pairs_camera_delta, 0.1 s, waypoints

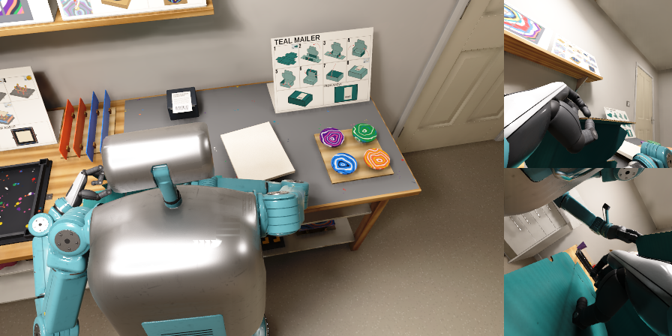R -337 142 1201, -60 39 70, -79 -12 -60, 30, tips 16 16 107, 16 78 108, 6 43 74. L -413 36 1048, 91 -13 39, 11 99 5, 0, tips 16 -35 108, 19 -55 108, 6 -45 62. Base. Camera 1887, 0 -58 -82

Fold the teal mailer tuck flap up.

R: position x=+1 y=+2 z=+4 rotation rx=-0.3 ry=+0.1 rz=+0.3 grip=+1 thumb thumb_x=+2 thumb_y=-3 thumb_z=-1 index index_x=+0 index_y=+1 index_z=+0 middle middle_x=+0 middle_y=+0 middle_z=-1 | L: position x=-47 y=-22 z=-1 rotation rx=-1.8 ry=-0.7 rz=-0.4 grip=+16 thumb thumb_x=+0 thumb_y=+12 thumb_z=-1 index index_x=-2 index_y=-16 index_z=+0 middle middle_x=+0 middle_y=+2 middle_z=+7 | base forward=+0 left=+0 turn_left=+0.0
